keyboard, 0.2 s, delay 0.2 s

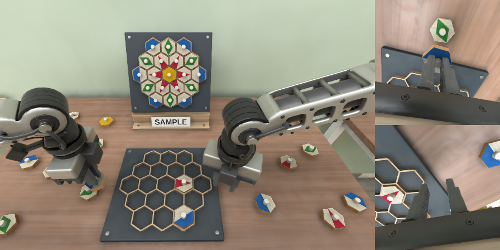R 90 409 210, 0 100 0, 93 0 -36, 29. L -227 395 218, 0 100 0, -4 0 100, 10. Base. Camera 478, 0 70 71, 100 0 0

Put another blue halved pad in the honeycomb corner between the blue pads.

R> d37 f2 s8 e1 L> d20 f12 w4 x10
